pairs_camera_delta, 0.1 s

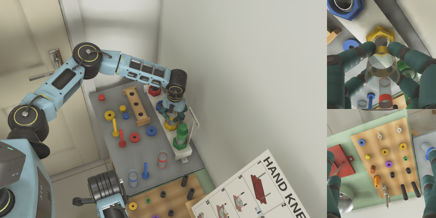R -150 297 1012, -5 52 85, -8 -85 51, 112, tips 19 -66 131, 19 66 131, -19 66 131, -19 -66 131. L 36 23 1369, -4 52 85, 95 28 -12, 14, tips 19 15 130, 19 -15 131, -19 -14 130, -19 15 131. Base. Camera 1308, 5 -52 -85

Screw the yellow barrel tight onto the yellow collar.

R: position x=+0 y=+0 z=+0 index index_x=+0 index_y=+0 index_z=+0 middle middle_x=+0 middle_y=+0 middle_z=+0 | L: position x=+0 y=+0 z=+0 rotation rx=+0.0 ry=-0.3 rz=-0.4 grip=+4 thumb thumb_x=+0 thumb_y=+3 thumb_z=+0 index index_x=+0 index_y=-3 index_z=+0 middle middle_x=+0 middle_y=-3 middle_z=+0 ring ring_x=+0 ring_y=+3 ring_z=+0 | base forward=+0 left=+0 turn_left=+0.0
